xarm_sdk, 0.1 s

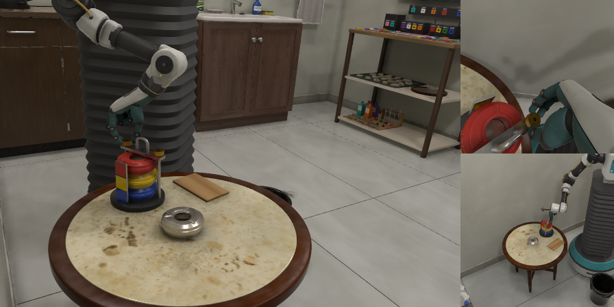R 138 -475 657, 0 0 -100, -97 -24 0, 19, tips 11 29 124, 25 62 125, 6 64 125, -10 40 57, -22 41 52. Base. Camera 582 -1371 1030, -17 91 -38, 98 21 6
arm.set_servo_cartesian([138.3, -474.9, 656.6, 179.8, 0.0, -76.0])
arm.set_gripper_position(164)
arm.move_thumb(11.1, 29.1, 123.9)
arm.move_index(24.9, 61.8, 125.2)
arm.move_middle(5.7, 63.5, 125.2)
arm.move_ring(-9.5, 40.5, 57.1)
arm.move_little(-21.8, 41.0, 51.9)
base.move(0.0, 0.0, 0.0)

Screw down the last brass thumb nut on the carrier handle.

arm.set_servo_cartesian([137.8, -473.7, 660.0, 179.9, 0.0, -71.5])
arm.set_gripper_position(214)
arm.move_thumb(10.0, 25.1, 123.9)
arm.move_index(24.9, 65.8, 125.2)
arm.move_middle(5.7, 67.6, 125.2)
arm.move_ring(-9.6, 39.8, 58.4)
arm.move_little(-21.6, 41.0, 53.2)
